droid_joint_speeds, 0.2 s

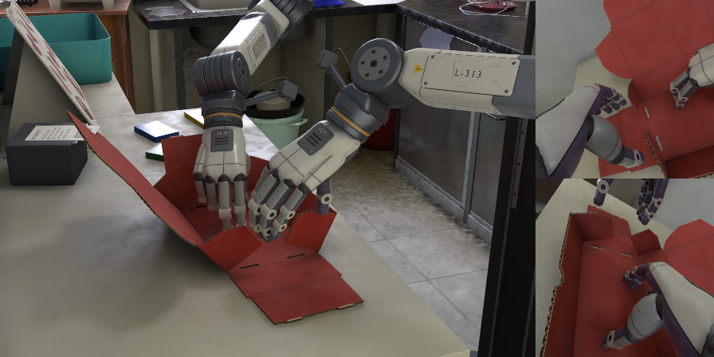R joints 33 30 -60 87 59 -47 -17, 495 -45 796, -7 7 -100, 51 86 2, 88, tips 16 -8 124, 24 98 126, 5 91 124, -10 40 65, -22 39 58. L joints 40 43 -73 112 18 -64 80, 491 110 867, -1 -21 -98, -100 -3 1, 82, tips 15 2 124, 21 -96 126, 4 -95 125, -13 -96 121, -28 -97 106. Torso joints 787. Base. Camera 941 912 1311, -42 -82 -39, -89 46 0

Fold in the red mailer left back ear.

[0.00, 0.00, 0.00, 0.01, 0.00, 0.00, 0.00, 0.10, 0.000, 0.000, 0.000, 0.000, 0.000, 0.000, 0.000, 0.000, 0.000, 0.000, 0.000, 0.000, 0.000, 0.000, 0.000, 0.48, -0.53, -0.17, -0.23, 0.40, -0.84, -0.27, 0.14, 0.000, 0.000, 0.000, 0.000, 0.000, 0.000, 0.000, 0.000, 0.000, 0.000, 0.000, 0.000, 0.000, 0.000, 0.000, -0.001, 0.000, 0.000, 0.00]
